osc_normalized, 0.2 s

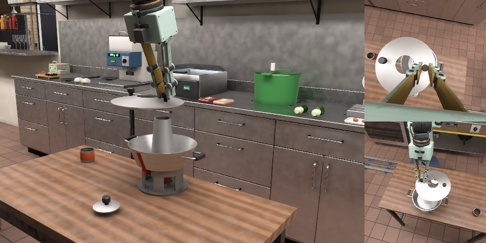R 840 270 333, 33 2 -95, 4 -100 0, 23. Camera 15 -427 494, 77 59 -23, 61 -79 1

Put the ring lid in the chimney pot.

[0.105, -0.148, -0.075, 0.000, 0.000, 0.000, 0.92]
